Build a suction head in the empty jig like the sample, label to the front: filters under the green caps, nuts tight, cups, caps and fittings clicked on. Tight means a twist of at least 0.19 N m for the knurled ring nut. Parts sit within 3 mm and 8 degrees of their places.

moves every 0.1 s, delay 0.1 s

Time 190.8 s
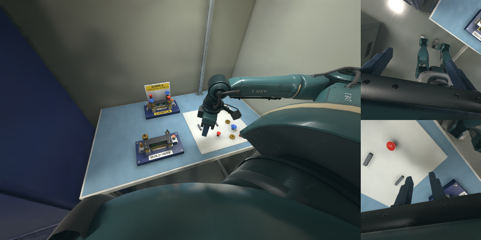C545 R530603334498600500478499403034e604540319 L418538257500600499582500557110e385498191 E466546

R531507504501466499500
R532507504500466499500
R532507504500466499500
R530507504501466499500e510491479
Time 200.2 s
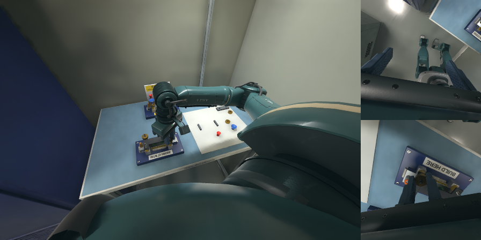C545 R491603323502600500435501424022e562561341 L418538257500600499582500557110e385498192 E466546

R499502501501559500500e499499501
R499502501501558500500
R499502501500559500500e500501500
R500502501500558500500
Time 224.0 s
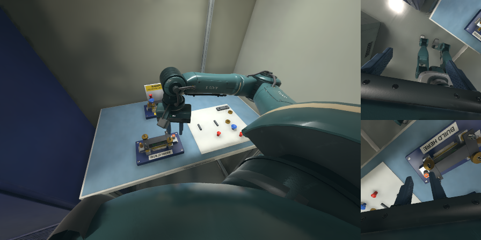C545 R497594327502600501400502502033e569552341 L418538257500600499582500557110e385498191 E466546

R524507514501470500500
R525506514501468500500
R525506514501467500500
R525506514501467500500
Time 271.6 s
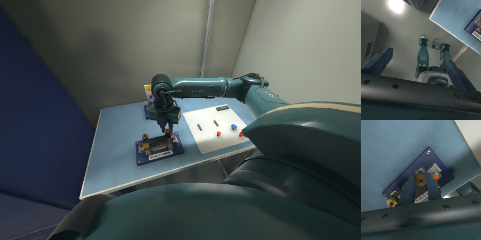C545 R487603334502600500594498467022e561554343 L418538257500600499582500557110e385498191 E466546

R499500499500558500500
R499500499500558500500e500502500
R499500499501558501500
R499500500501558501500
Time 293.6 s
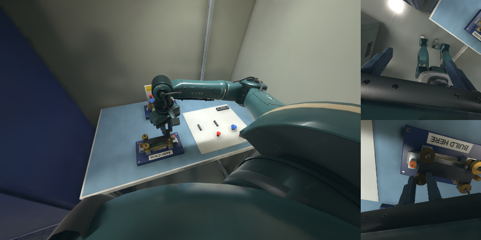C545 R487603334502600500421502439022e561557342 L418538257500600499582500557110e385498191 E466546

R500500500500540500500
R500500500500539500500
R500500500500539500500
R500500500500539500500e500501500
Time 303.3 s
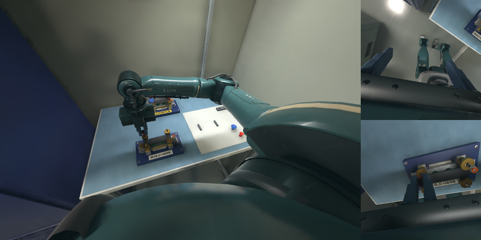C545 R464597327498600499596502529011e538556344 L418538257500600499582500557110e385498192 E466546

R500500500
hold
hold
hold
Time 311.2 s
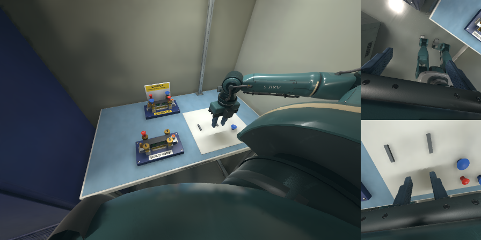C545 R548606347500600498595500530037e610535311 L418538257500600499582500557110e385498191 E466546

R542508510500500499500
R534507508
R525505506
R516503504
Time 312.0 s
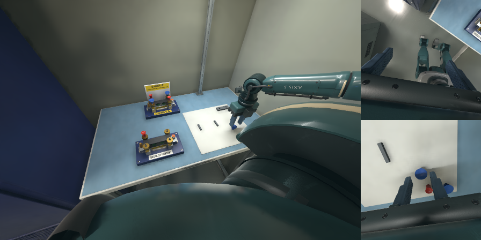C545 R569610351501600497595500530037e615528300 L418538257500600499582500557110e385498191 E466546

R500506501
R500512501500499500500
R499515501
R499515500
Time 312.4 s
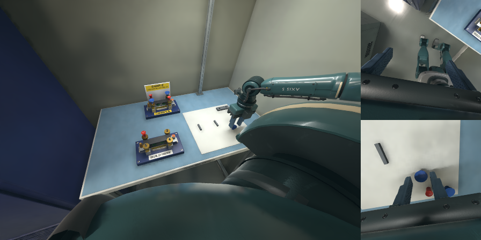C545 R569614351501600497595500531037e615529301 L418538257500600499582500557110e385498191 E466546

R500512500
R501508500
hold
hold
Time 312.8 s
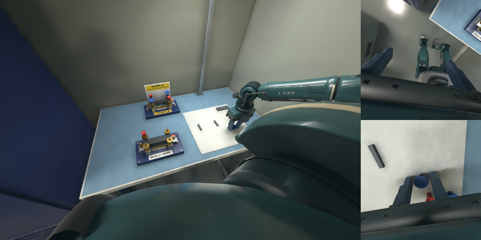C545 R569618351501600497595500531037e614530303 L418538257500600499582500557110e385498191 E466546

R499500500500500500463
hold
R500500500
hold
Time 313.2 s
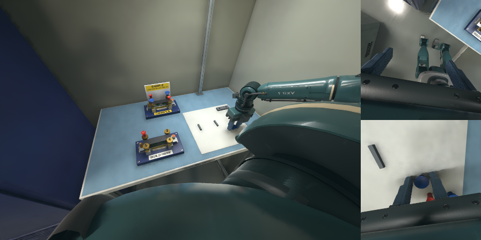C545 R568618351501600497595500531037e614530303 L418538257500600499582500557110e385498191 E466546

hold
hold
hold
hold
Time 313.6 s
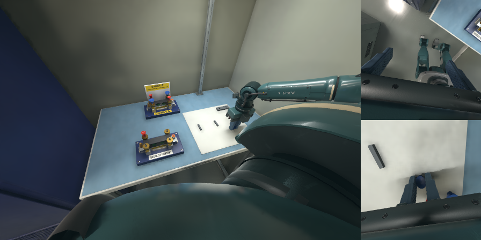C545 R568618351501600497595500531018e614530303 L418538257500600499582500557110e385498191 E466546

hold
R499493500
R496486499
R485480495
R474477490
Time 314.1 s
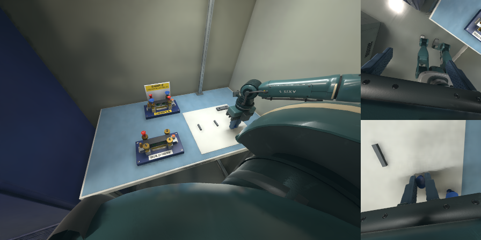C545 R568615351501600498595500531017e615529302 L418538257500600499582500557110e385498191 E466546

R462480486
R454485483
R451488483
R449489482
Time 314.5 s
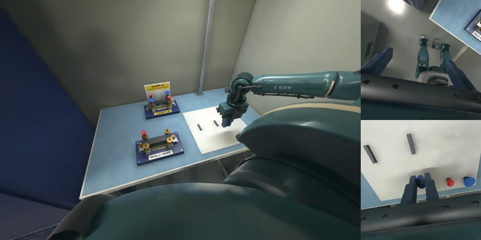C545 R552607346501600498595499531017e613532306 L418538257500600499582500557110e385498192 E466546

R450489482
R450489482
R449489482e466521536
R450489482e459517536
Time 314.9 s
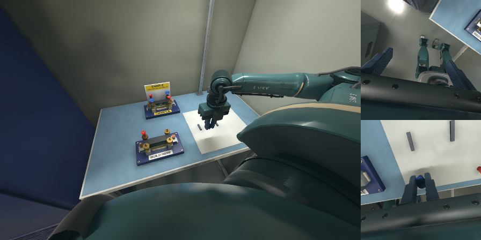C545 R531601338502600499595499531017e603541320 L418538257500600499582500557110e385498192 E466546

R451489482
R451489482
R450490482
R449492482
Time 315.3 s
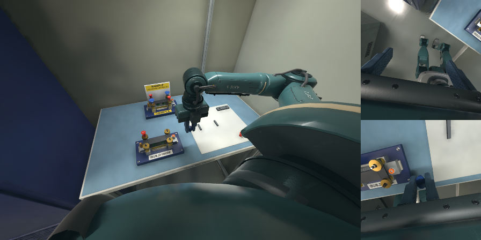C545 R509596330502600500595498531017e583548336 L418538257500600499582500557110e385498192 E466546

R449494481
R450495481
R452496482e445492509
R456497484501500500500e450489505
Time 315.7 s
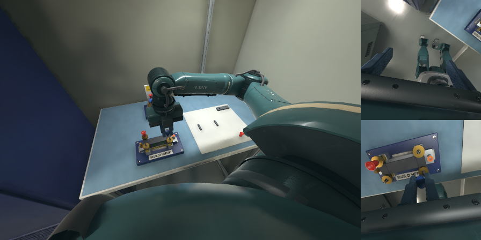C545 R486593322502600500595498531017e556552344 L418538257500600499582500557110e385498191 E466546

R463500487e460496501
R472503490
R483505494
R492507498
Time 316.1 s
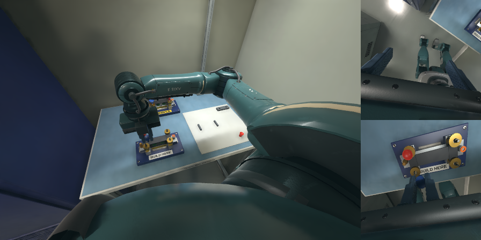C545 R470593316503600501595497531017e537550345 L418538257500600499582500557110e385498192 E466546

hold
hold
R500500499
hold
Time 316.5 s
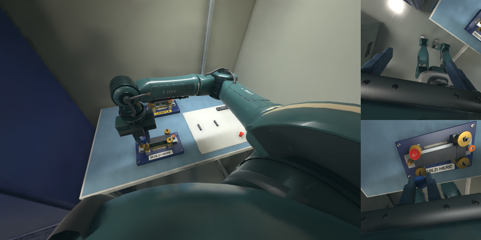C545 R468595316503600501595497531022e535551344 L418538257500600499582500557110e385498191 E466546

hold
hold
R500501500
R500503501
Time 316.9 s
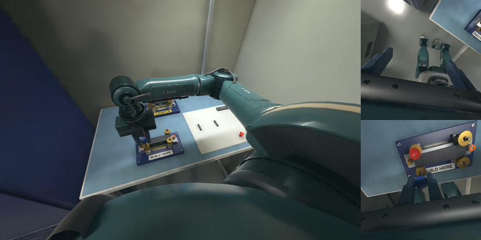C545 R468595316502600501595497531025e535551344 L418538257500600499582500557110e385498191 E466546

R500505501
R500505500
R500505500
R500505500
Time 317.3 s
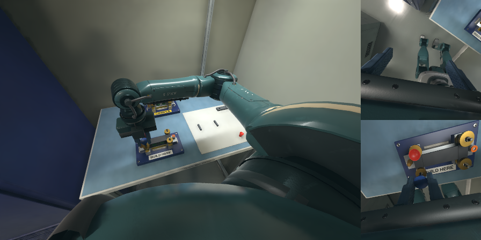C545 R468597316502600501595497531026e536552344 L418538257500600499582500557110e385498191 E466546

R500505500
R500507500
hold
R500502500
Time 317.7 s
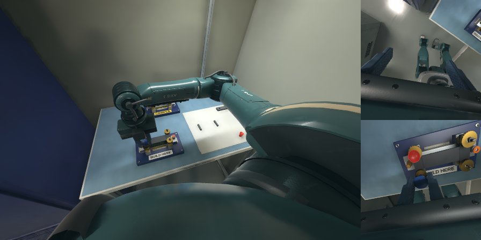C545 R468599316502600501595497531026e536553344 L418538257500600499582500557110e385498191 E466546

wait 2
R500504500
R500506500
R500508500
R500510500
hold
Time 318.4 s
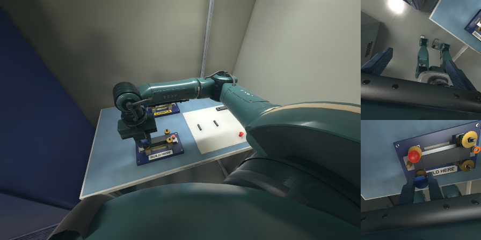C545 R468599316502600501595498531026e536553344 L418538257500600499582500557110e385498192 E466546

hold
R500504499
R500500499
R499499499
hold
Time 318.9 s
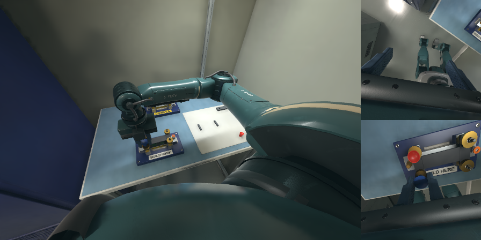C545 R468599316502600501595498531026e536553344 L418538257500600499582500557110e385498191 E466546

hold
hold
R499499499500500500510
R499499499500500500509
hold
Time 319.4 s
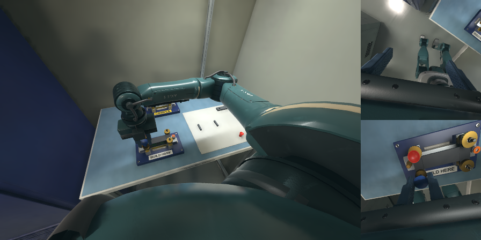C545 R468599316502600501595498531031e536553344 L418538257500600499582500557110e385498191 E466546

hold
R501499500
R501493500
R501486501
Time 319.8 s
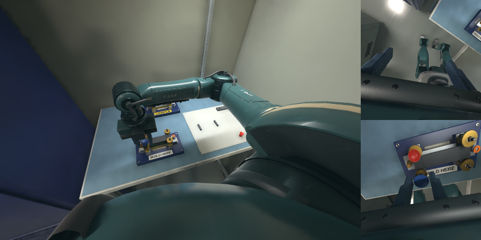C545 R468598316502600501595498531035e536553344 L418538257500600499582500557110e385498191 E466546

R506481501499500500503
R512481502
R521490505500500500500
R529500507
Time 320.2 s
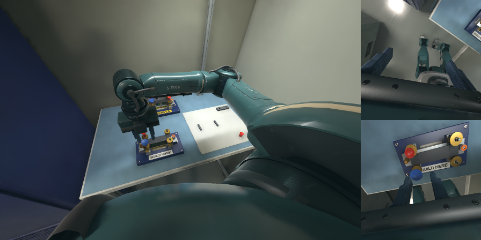C545 R472591317502600501595498531038e538549345 L418538257500600499582500557110e385498191 E466546

R539508509
R547510511
R551510512
R552509512500500500500
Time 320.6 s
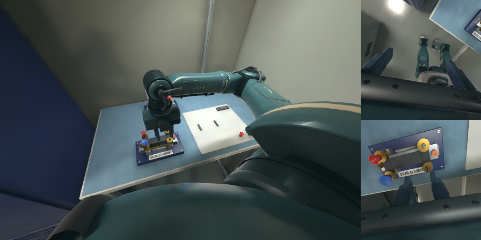C545 R490594321502600500595498531038e557550344 L418538257500600499582500557110e385498191 E466546

R551508511
R550508511
R551509512
R551509512
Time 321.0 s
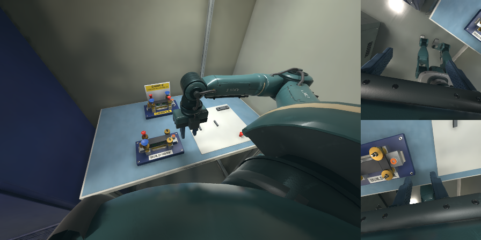C545 R513598326501600500595499531038e584547335 L418538257500600499582500557110e385498191 E466546

R551508512
R551508512
R552508512
R552509512
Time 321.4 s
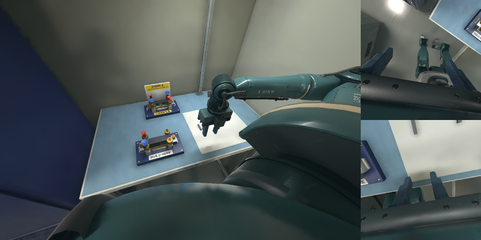C545 R535602331501600499595499531038e606539317 L418538257500600499582500557110e385498191 E466546

R551509511e524480457
R552508512e518483460
R552508512e513484464
R551508512e510486468
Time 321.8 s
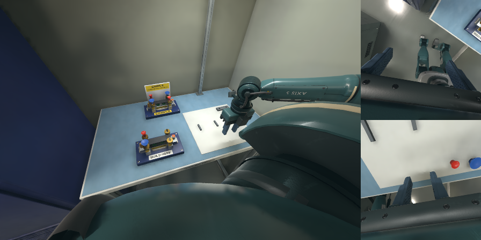C545 R558606336501600498595500531038e616530298 L418538257500600499582500557110e385498191 E466546

R548508511
R545507510
R538506508
R530505506
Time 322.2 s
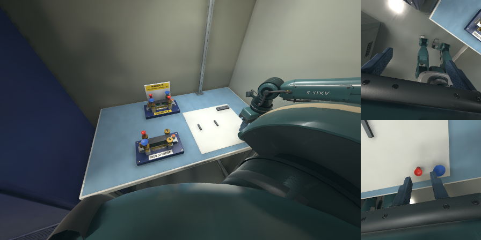C545 R578609340500600498595500530038e619524287 L418538257500600499582500557110e385498191 E466546

R519503504
R511502503
R505501502
hold
